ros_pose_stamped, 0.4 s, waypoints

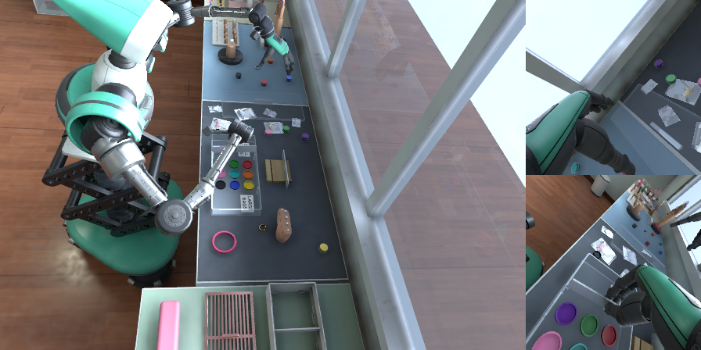R 438 -16 828, 6 2 -100, -5 100 2, 0, tips 15 40 124, 23 53 126, 6 54 125, -11 43 56, -22 42 51. L 577 346 927, 0 1 -100, -97 25 0, 96, tips 15 12 123, 21 -106 124, 4 -106 125, -13 -107 122, -28 -104 102. Base. Camera 401 -926 1827, 11 62 -78, 99 0 14
right_pose: {position: {x: 0.4384, y: -0.0157, z: 0.8282}, orientation: {x: -0.023, y: 0.999, z: 0.009, w: 0.032}}
right_gripper: {position: 0.0000}
right_thumb: {thumb_x: 0.0149, thumb_y: 0.0402, thumb_z: 0.1244}
right_index: {index_x: 0.0234, index_y: 0.0534, index_z: 0.1257}
right_middle: {middle_x: 0.0059, middle_y: 0.0540, middle_z: 0.1255}
right_ring: {ring_x: -0.0106, ring_y: 0.0426, ring_z: 0.0558}
right_little: {little_x: -0.0221, little_y: 0.0418, little_z: 0.0506}
left_pose: {position: {x: 0.5770, y: 0.3464, z: 0.9270}, orientation: {x: -0.613, y: 0.790, z: 0.003, w: 0.000}}
left_gripper: {position: 0.0960}
left_thumb: {thumb_x: 0.0151, thumb_y: 0.0120, thumb_z: 0.1231}
left_index: {index_x: 0.0211, index_y: -0.1057, index_z: 0.1242}
left_middle: {middle_x: 0.0040, middle_y: -0.1062, middle_z: 0.1253}
left_ring: {ring_x: -0.0125, ring_y: -0.1069, ring_z: 0.1216}
left_little: {little_x: -0.0281, little_y: -0.1044, little_z: 0.1022}
base: {forward: 0.0000, left: 0.0000, turn_left: 0.000}

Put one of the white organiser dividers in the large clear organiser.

right_pose: {position: {x: 0.4378, y: -0.0167, z: 0.8266}, orientation: {x: -0.019, y: 0.999, z: 0.014, w: 0.023}}
right_thumb: {thumb_x: 0.0162, thumb_y: 0.0525, thumb_z: 0.1200}
right_index: {index_x: 0.0218, index_y: 0.0470, index_z: 0.1237}
right_middle: {middle_x: 0.0061, middle_y: 0.0485, middle_z: 0.1232}
right_ring: {ring_x: -0.0108, ring_y: 0.0428, ring_z: 0.0555}
right_little: {little_x: -0.0216, little_y: 0.0414, little_z: 0.0514}
